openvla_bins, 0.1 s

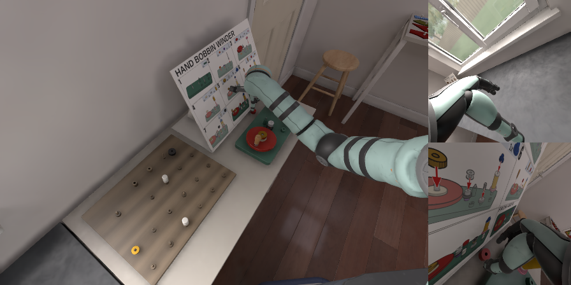R 159 -150 838, 2 62 79, 38 -73 57, 24, tips 13 12 105, 13 61 105, 5 36 62. L -120 418 47, -3 61 79, 100 -5 7, 81, tips 13 10 103, 18 -89 104, 3 -90 105. Base. Camera 612, 3 -61 -79

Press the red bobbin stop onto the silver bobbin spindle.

128 129 129 128 128 128 63 128 128 128 128 127 128 128 128 128 128 128 128 128 128 128 255 128 128 128 128 128 128 128 128 128 128 128 128
